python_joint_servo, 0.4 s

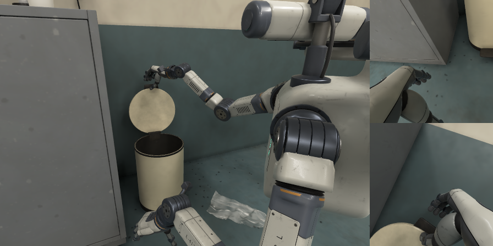R joints 59 27 -6 72 9 -55 25, 689 -369 624, 65 -8 -76, 68 -38 62, 45, tips 14 17 125, 21 77 125, 4 77 125, -12 78 122, -27 80 110. L joints 1 31 -29 110 16 -63 35, 390 127 230, -7 -13 -99, -99 8 6, 96, tips 15 12 123, 21 -106 124, 4 -106 125, -13 -107 122, -28 -104 102. Torso joints 59. Camera 138 546 817, 33 -87 -36, -93 -36 1
right.servo_j([1.024, 0.476, -0.113, 1.260, 0.152, -0.955, 0.433])
right.gripper.move(0.045)
right.move_thumb(0.014, 0.017, 0.125)
right.move_index(0.021, 0.077, 0.125)
right.move_middle(0.004, 0.077, 0.125)
right.move_ring(-0.012, 0.078, 0.122)
right.move_little(-0.027, 0.080, 0.110)
left.servo_j([0.018, 0.536, -0.498, 1.928, 0.273, -1.097, 0.614])
left.gripper.move(0.096)
left.move_thumb(0.015, 0.012, 0.123)
left.move_index(0.021, -0.106, 0.124)
left.move_middle(0.004, -0.106, 0.125)
left.move_ring(-0.013, -0.107, 0.122)
left.move_little(-0.028, -0.104, 0.102)
torso.move(0.059)

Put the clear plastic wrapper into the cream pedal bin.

right.servo_j([0.928, 0.510, -0.085, 1.514, 0.236, -1.132, 0.420])
right.gripper.move(0.069)
right.move_thumb(0.015, 0.004, 0.125)
right.move_index(0.021, 0.089, 0.125)
right.move_middle(0.004, 0.089, 0.125)
right.move_ring(-0.012, 0.090, 0.122)
right.move_little(-0.027, 0.090, 0.109)
